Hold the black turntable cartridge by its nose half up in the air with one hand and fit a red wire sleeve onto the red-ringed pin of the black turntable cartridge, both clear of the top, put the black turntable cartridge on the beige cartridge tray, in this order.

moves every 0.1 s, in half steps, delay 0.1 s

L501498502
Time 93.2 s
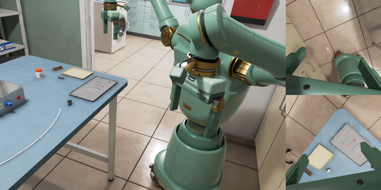C528 R461571543500600500552500415110e512512594 L531572359500600501447500585110e599540372

R501498502
R498498504498496501500
R493498510494492502500
R486498518492488503500e501520522 L500500500
R478498524491482504500e502524526
R471500529488476507500e500534534
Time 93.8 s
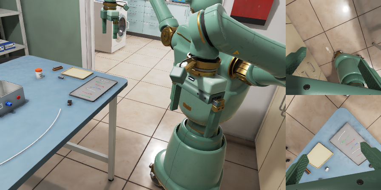C528 R458571545499600496558497419110e512516599 L531572359500600501447500585110e598540372

R470504534486470508500e500546540
R466508538486464511500e496556542 L501498502
R461516538484460512500e494564542
R457524536483454515500e490574540
R454532532483448517500e482586536
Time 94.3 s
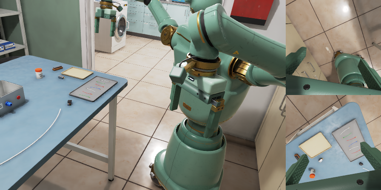C528 R449574555494598480581493442110e510532610 L531572359500600501447500585110e598540372

R452540523484444522500e476590528
R451550511485438523500
R452556496487432527500
R449562478490428530500
R449562458491422532500
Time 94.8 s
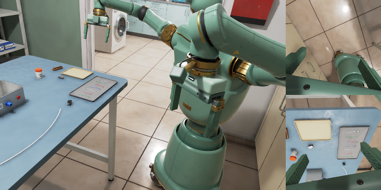C528 R436587558491592461600508497110e501557613 L531572359500600501447500585110e599540372

R451560437493418535500e436594457
R453554416496414538500e435582441
R456542396498410544500e432562428
R461532382502408546500e433546415
R467520370504406549500e436532406
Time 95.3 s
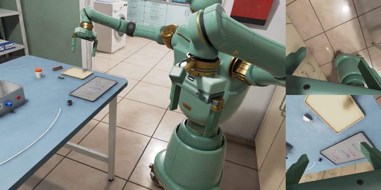C528 R423602537497587451564539567110e482577596 L531572359500600500447500585110e599540372

R475506362505404551500e437512397
R484496363508406548500e446500393
R497492368512404546500e451486390
R510494378516404538500e463478388
R519494391518404531500e470470385
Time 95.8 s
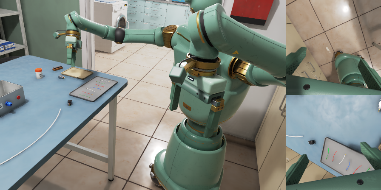C528 R419603501502591458469540586110e468576566 L531572359500600500447500585110e598540372

R526490407522408526500e481464390
R526486421522412523500e490458398
R525480432523418521500e498456407
R520474446521428519500e504456418
R517472455520438517500e509458428
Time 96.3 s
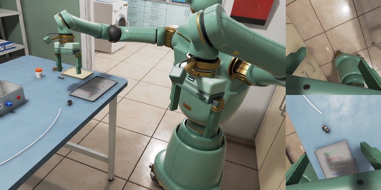C528 R425600478508598482408514538110e466565539 L531572359500600500447500585110e598540372

R514472465518446514500e513464441
R513474473515456511500e514468455
R510478480512466509500
R506482488508478507500
R505490494505488504500
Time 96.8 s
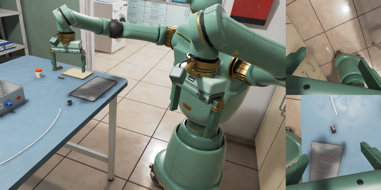C528 R428594470501600498400501497110e468558527 L531572359500600501447500585110e598540372

hold
R500498500
hold
hold
hold
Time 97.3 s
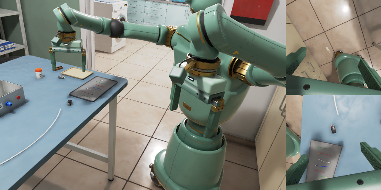C528 R428593469500600500400500494110e469557526 L531572359500600501447500585110e598540372

hold
R501498502
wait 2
R501502502 L500502500
R501516502e493524500 L500516500e496520495
R500534500e486548501 L499534498e494540489
R499550498502498499500e481560501 L497548500502500499500e495552486
R499552498e479560505 L497550500e497554485
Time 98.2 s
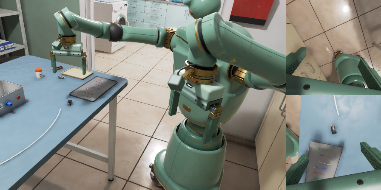C528 R428600469500600501400500493110e466566527 L531579358501600501447500585110e598547370

R500546500e479554508 L500546500e497552485
R501538502e479548508 L503540500e498550487
R503538500e479546508 L501538502e498548487
R501540502e480546510 L501540502e496550488
R501538502e480540510 L501536502e498548487
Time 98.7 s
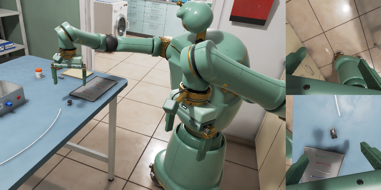C528 R427612469500600501400500493110e461580529 L531591358501600501447500585110e597561366

R504534502e480538510 L504534502e498548487
R504528502e480534510 L505530504e497546490
R504516502e483522510 L504518502e498536491
R504502502 L504504505
R502494503 L502496503498500501500
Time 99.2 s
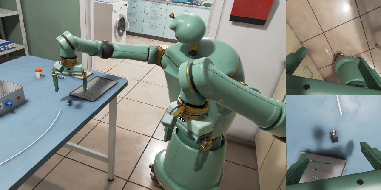C528 R428618469500600501400500493110e456587532 L531597359501600501447500585110e597571363

L504496502
hold
hold
R496512495498498501471
R492520493498496501460
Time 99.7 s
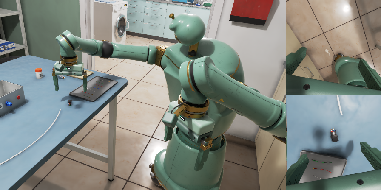C528 R428618469500600500400500492089e456587532 L531596359500600500447500585110e597571363

R490532490500496500460
R491538492500496500464
R496536495
R499532498
R500526500
